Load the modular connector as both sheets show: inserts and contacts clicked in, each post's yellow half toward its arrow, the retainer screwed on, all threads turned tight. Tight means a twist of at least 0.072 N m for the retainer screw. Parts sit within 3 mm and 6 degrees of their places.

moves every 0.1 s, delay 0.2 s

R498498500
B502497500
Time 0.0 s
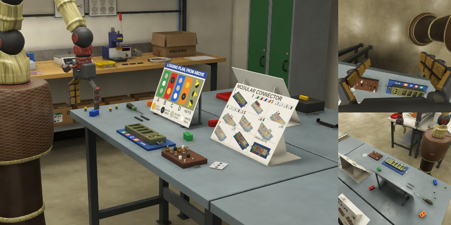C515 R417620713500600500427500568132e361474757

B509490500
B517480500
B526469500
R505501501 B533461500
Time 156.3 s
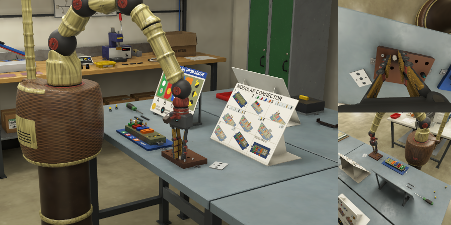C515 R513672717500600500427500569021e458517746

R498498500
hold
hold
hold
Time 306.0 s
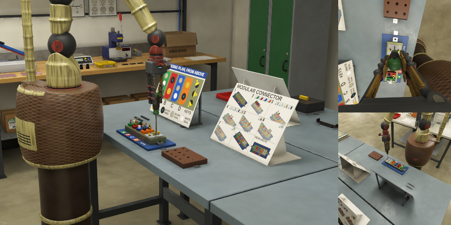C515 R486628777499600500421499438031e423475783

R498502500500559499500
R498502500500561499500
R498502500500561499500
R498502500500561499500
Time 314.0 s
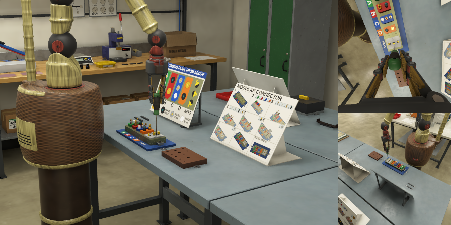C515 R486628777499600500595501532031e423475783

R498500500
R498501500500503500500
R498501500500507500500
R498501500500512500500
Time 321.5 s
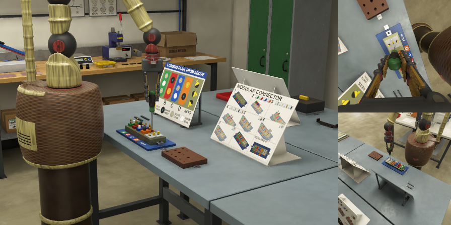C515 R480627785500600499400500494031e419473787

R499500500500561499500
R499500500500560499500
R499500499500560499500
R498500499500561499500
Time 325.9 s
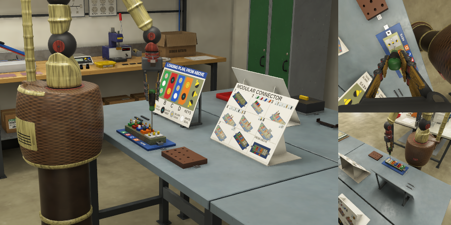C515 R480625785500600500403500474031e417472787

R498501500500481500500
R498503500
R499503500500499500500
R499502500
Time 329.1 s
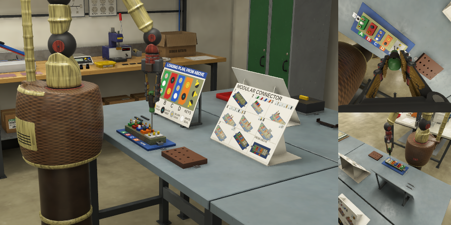C515 R481627786499600500591501458031e419473787

R498498500
R498496500
R498494500500499499500
R498494500500489499500
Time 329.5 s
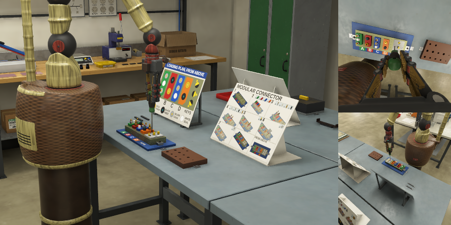C515 R481627786500600500572500430031e419473787

R498496500500475500500
R498498500500459501500
R499499500500448500500
R499499500501442500500
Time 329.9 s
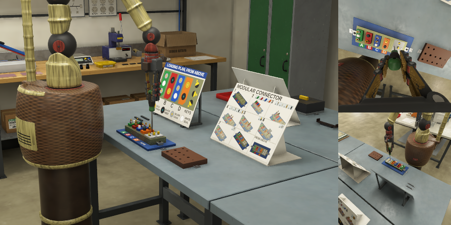C515 R480626786500600500582500443031e417473787

R498498500501440500500
R497498499500440500500
R497498499500440500500
R498498500500440500500
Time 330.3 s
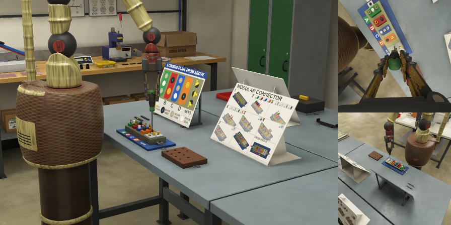C515 R481626786500600500598500519031e418473787

R499498500500440500500
R499498500500440500500
R499498500500441500500
R498498500500441500500
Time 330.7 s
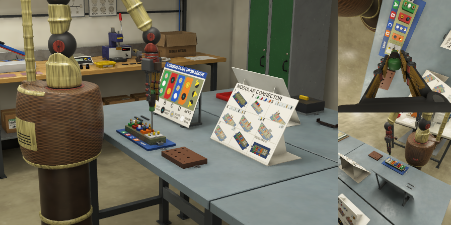C515 R480626786500600500550500587031e417473787

R498498499500440500500
R498498499500440500500
R499498500500440500500
R499499500500440500500
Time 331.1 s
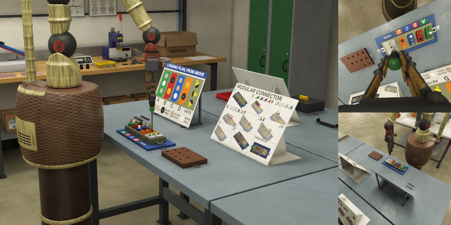C515 R480626785500600500468500595031e417473787

R499499500500440500500
R499498500500440500500
R498498500500440500500
R498498500500440500500
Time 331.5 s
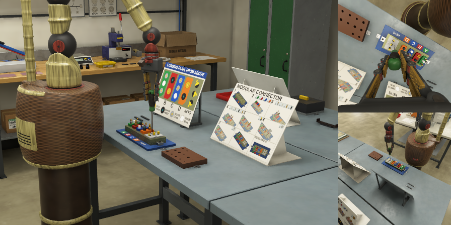C515 R480626785500600500407500538031e418473787

R498498500501442500500
R499498500501452500500
R499499499500465500500
R499501500500481500500
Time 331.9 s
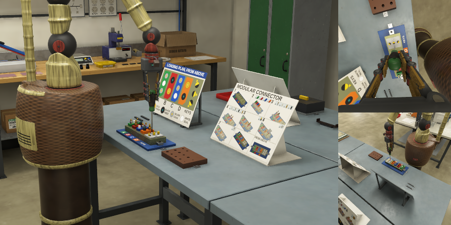C515 R480626785500600500411500455031e418472787

R498502500500493500500
R498503500
R498503500
hold
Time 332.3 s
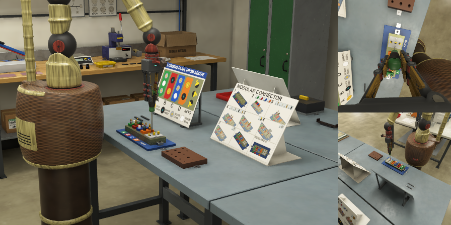C515 R480627785500600500430500429031e418473787

R498502500
hold
hold
R498502500500512500500
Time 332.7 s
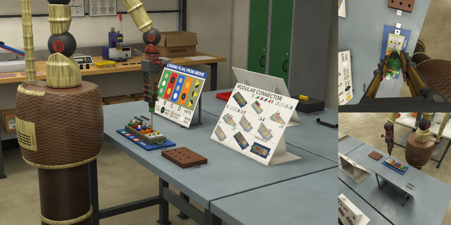C515 R480627785500600500430500429031e419473787

R498502500500526499500
R498502500500542499500
R498502500500553499500
R498502500500559499500
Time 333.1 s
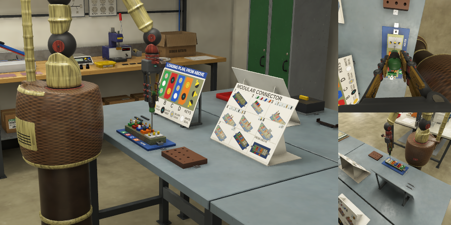C515 R481627785500600500419500441031e419473787

R498502500500561499500
R498502500500561499500
R498502500500561499500
R498502500500561499500
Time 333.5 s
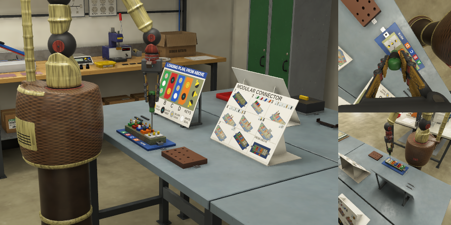C515 R480627785500600499401500516031e419473787

R498502500500561499500
R498502500500561499500
R498502500500561499500
R498502500500561499500
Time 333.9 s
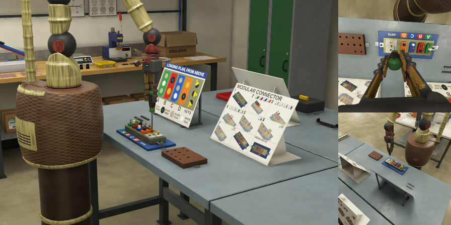C515 R480627786499600499448500585031e419473787

R498502499500561499500
R498502499500561499500
R498502500500561499500
R498502500500561499500
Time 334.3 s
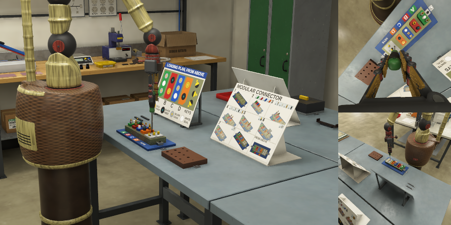C515 R480627786499600499530501595031e419473787

R498502500500561499500
R498502500500561499500
R498502500499561499500
R498502500499561499500
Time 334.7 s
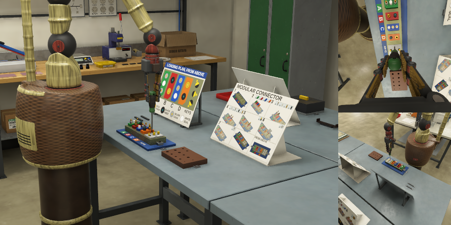C515 R480627786499600500592501540031e419473787

R498502500500559499500
R498502499500549499500
R498502500500536499500
R498500500500520499500
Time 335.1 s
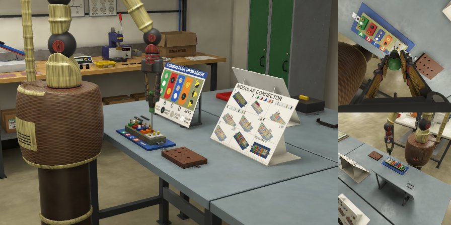C515 R481627786499600500590501457031e419473787

R498498500500508499500
R498496500
R498494500500499500500
R498495500500489500500
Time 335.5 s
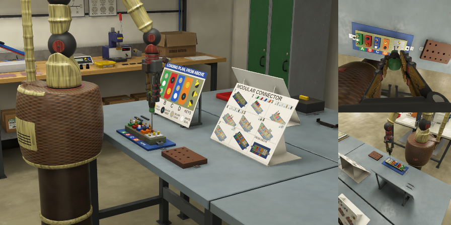C515 R480627786500600500571500430031e419473787

R498497500500475500500
R498498500500459500500
R499498500500448500500
R499498500501442500500
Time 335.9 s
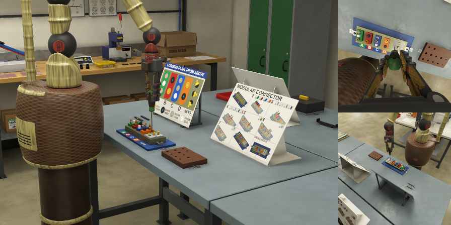C515 R480626786500600500582500443031e418473787

R498498500501440500500
R498498500501440500500
R498498500500440500500
R498498500500440500500
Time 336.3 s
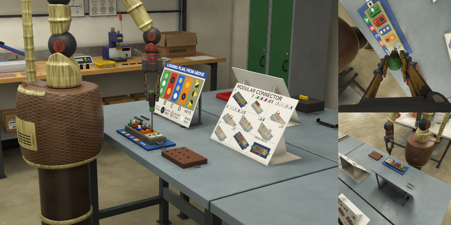C515 R480626786500600500598500518031e418473787

R498498499500440500500
R498499499501441500500
R499498499501441500500
R499498500500440500500
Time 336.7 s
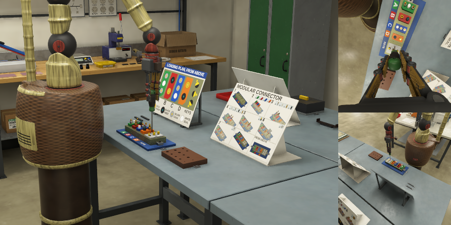C515 R480626786500600500551500586031e418473787

R499498500500440500500
R498499500500440500500
R498498500500440500500
R498498500500440499500
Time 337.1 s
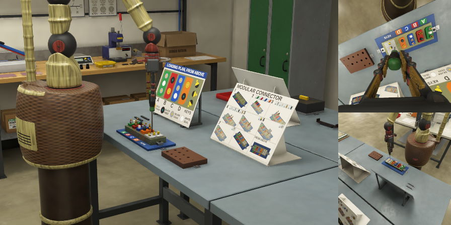C515 R480626785499600500469500595031e418473787

R499498499501440500500
R499498499501440500500
R499498500500440500500
R499499500500440500500
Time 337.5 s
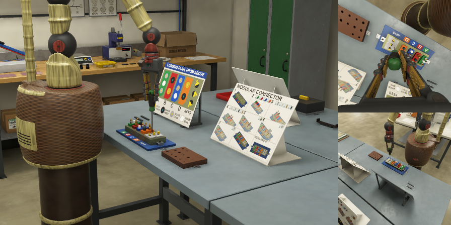C515 R480626785500600500408500538031e418473787

R498499500500442500500
R499498500501452500500
R498498500501465500500
R498500500500481500500
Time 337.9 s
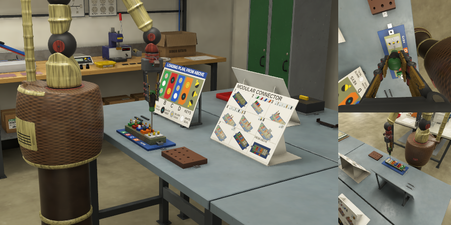C515 R480626785500600500410499456031e418473787

R498503500500493499500
R499503500
R499503500500500500500
hold
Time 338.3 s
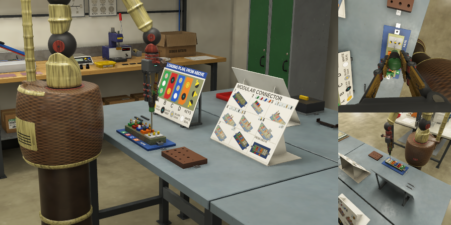C515 R480627785500600500429500429031e419473787

hold
hold
R497502500500512499500
R497502500500526499500
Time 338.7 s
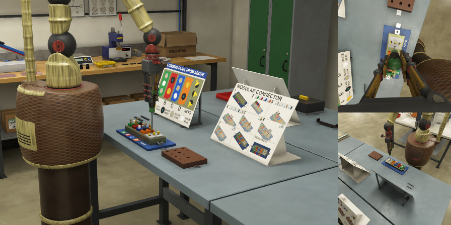C515 R481627785499600500430500429031e420473787

R498502500500542499500
R498502500500553500500
R498502500500559500500
R498502500500561499500
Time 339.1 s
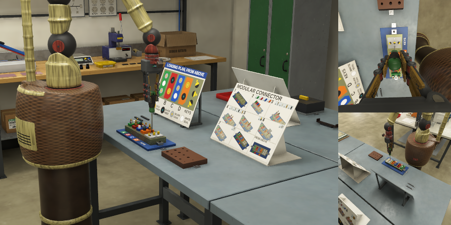C515 R480627785500600500410500455031e419473787

R497502500500561499500
R497502500500561499500
R498502500500561499500
R498502500500561499500
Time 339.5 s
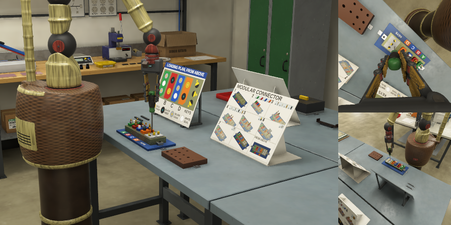C515 R480627785500600499407500537031e419473787

R498502500500561499500
R498502500500561499500
R498502500500561499500
R498502500500561499500
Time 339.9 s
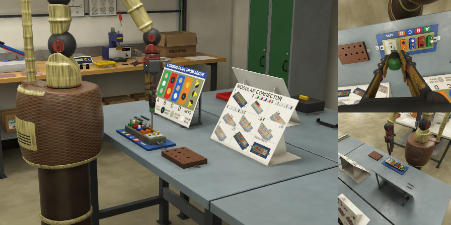C515 R480627786499600499468501595031e419473787

R498502500500561499500
R498502500500561499500
R498502500500561499500
R498502499500561499500
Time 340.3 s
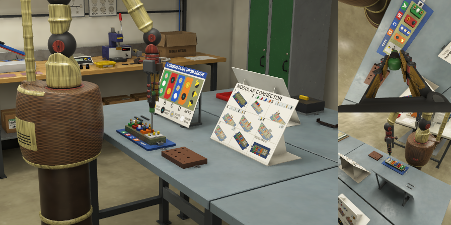C515 R480627786499600499550501586031e419473787

R498502499500561499500
R498502500500561499500
R498502500499561499500
R498502500499559499500
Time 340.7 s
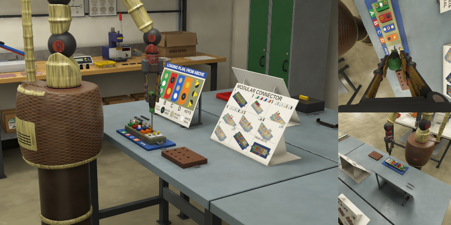C515 R480627786499600500598501519031e419474787

R498502500500549499500
R498502499500536499500
R498500499500520499500
R498498500
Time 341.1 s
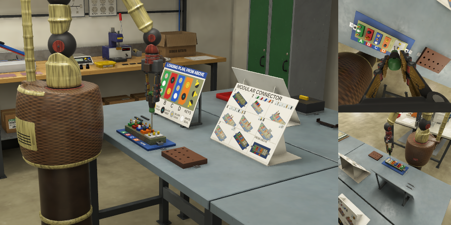C515 R480627786500600500582500443031e419474787

R498496500
R498494500500499500500
R499494500500489500500
R498496500500475500500
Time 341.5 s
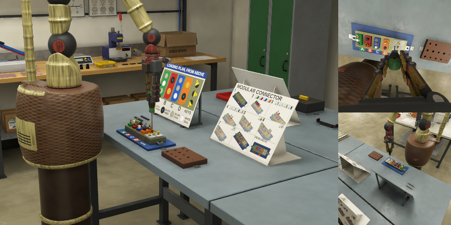C515 R480627786500600500571500430031e419473787

R498498500500459500500
R498499500501448500500
R498499500501442500500
R498498500500440500500
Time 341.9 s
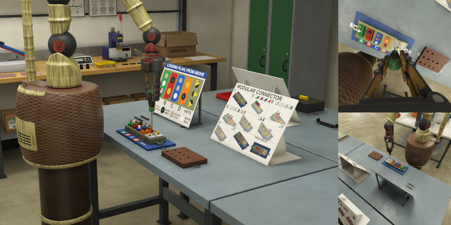C515 R480626786500600500590500457031e418473787

R498498500500440500500
R498498500500440500500
R498498499501441500500
R499498499500441500500
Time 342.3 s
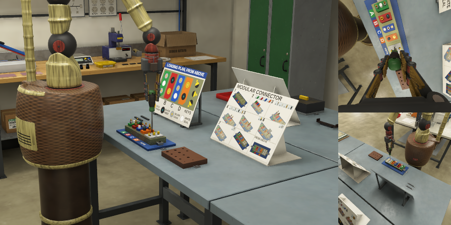C515 R480626786500600500592500538031e418473787

R499498499500440500500
R498498500500440500500
R498498500500440500500
R498498500500440500500
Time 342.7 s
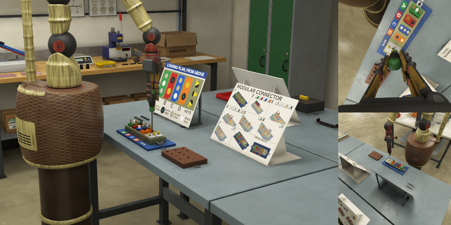C515 R480626785500600500532500595031e418473787

R499498500500440500500
R499499500501440500500
R499499499501440500500
R499498499500440500500
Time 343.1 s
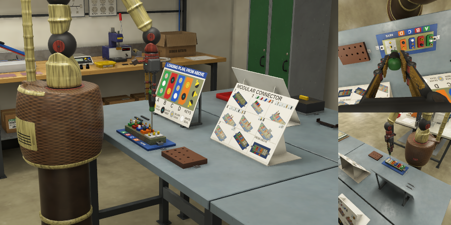C515 R480626785500600500449500586031e418473787

R499498500500440500500
R498498501500440500500
R498498500500440500500
R499498500500442499500
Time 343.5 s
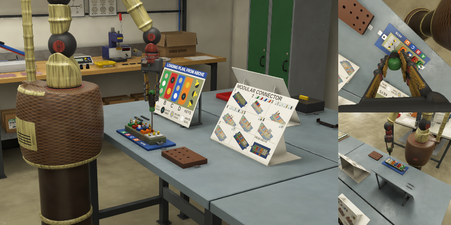C515 R480626785500600500402500518031e418473787

R499498500501452500500
R498499500501465500500
R499501500500481500500
R498503500
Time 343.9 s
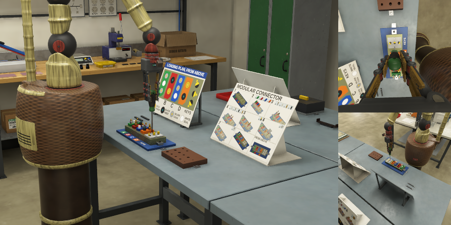C515 R480626785500600500418500442031e418473787

R498503500500499500500
R498502500
R498502500
hold
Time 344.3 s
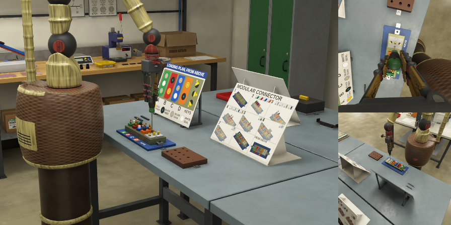C515 R480627785500600500429500429031e419473787

hold
R498502500500512500500
R498502500500526499500
R498502500500542499500
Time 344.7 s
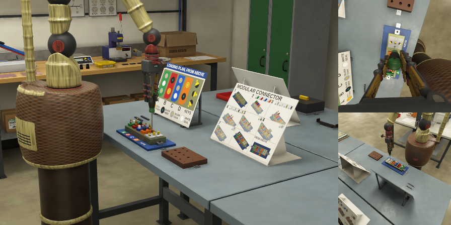C515 R480628785500600500429500429031e419473787

R498502500500553499500
R498502500500559499500
R498502500500560499500
R498502500500561499500
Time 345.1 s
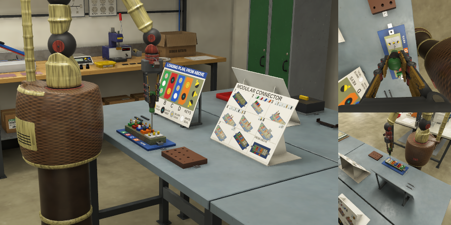C515 R480628785500600499403500475031e419473787

R498502500500561499500
R498502500500561499500
R498502500501561499500
R498502500501561499500
